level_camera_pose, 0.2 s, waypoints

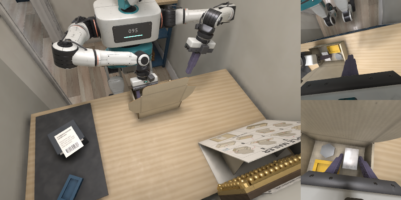R 23 729 442, 13 91 -39, -94 0 -33, 63. L 233 588 569, -15 96 -22, 95 20 25, 0. Base. Camera 751, 5 84 54, 100 -6 0
R506682360513591461406500467063 L558647392485596478595520525000 B500500500

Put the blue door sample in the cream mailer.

R506677360514591461406500467069
